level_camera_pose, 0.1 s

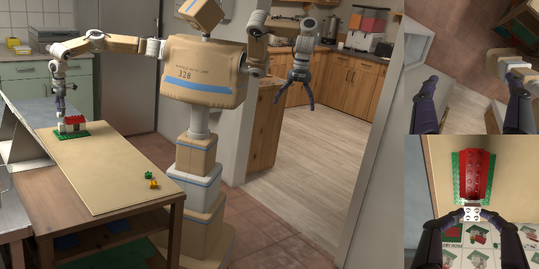R -642 699 1807, 0 100 0, 57 0 -82, 24, tips 0 -20 145, 0 22 145. L 409 448 1471, 0 100 0, -93 0 37, 126, tips 0 75 146, 0 -74 147. Base. Camera 831, 3 38 92, 100 -9 0
R340675702500600500557500418024t500500500i500500500 L602612618500600500407500537126t500500500i500500500 B500500500

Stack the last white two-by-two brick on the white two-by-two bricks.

R339676702500600500557500418010t500529485i500457475
